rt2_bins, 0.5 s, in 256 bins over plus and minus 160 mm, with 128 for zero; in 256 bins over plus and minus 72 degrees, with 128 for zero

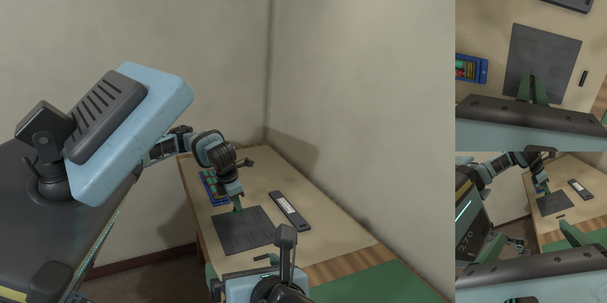R 466 -64 247, -29 82 -49, 96 27 -10, 110. L 457 310 81, 23 8 -97, 33 -94 0, 8. Base. Camera 455 -368 623, -4 90 -44, 100 3 -2

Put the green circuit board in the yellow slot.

0 128 128 128 128 128 128 0 85 215 126 128 128 128 255 128 128 128
